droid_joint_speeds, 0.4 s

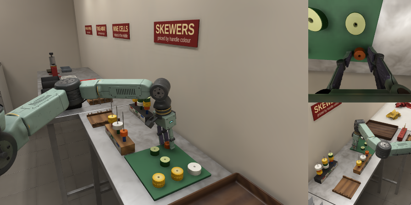R joints -50 97 86 95 90 87 133, 804 19 35, 18 1 -98, -3 100 1, 44. Torso joints 586. Camera 359 -573 489, 50 79 -35, 84 -54 0

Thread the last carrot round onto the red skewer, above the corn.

[0.00, 0.00, 0.00, 0.00, 0.00, 0.00, 0.00, 0.80, 0.000]
